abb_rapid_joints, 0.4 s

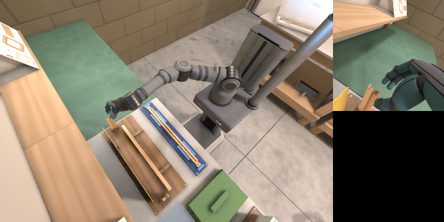R joints 50 85 97 62 -129 85 107, 645 -247 187, 37 2 -93, 3 -100 -1, 27, tips 12 19 105, 20 59 105, 5 59 106. Torso joints 576. Base. Camera 700 190 892, -36 -35 -87, -77 63 6
MoveAbsJ [50.3,85.4,96.5,62.2,-128.8,85.5,106.5], vmax, fine, tool0;
g_MoveTo 27.2;
Set_thumb [12.4,19.4,104.6];
Set_index [20.2,59.3,105.3];
Set_middle [5.1,59.1,105.5];
Set_torso [576.0];
Set_base [0.0,0.0,0.0];

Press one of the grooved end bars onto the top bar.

MoveAbsJ [47.2,85.5,96.1,56.0,-129.8,84.0,105.2], vmax, fine, tool0;
g_MoveTo 27.1;
Set_thumb [12.7,18.9,105.1];
Set_index [20.2,59.5,105.4];
Set_middle [5.1,59.3,105.6];
Set_base [-0.1,0.0,0.0];
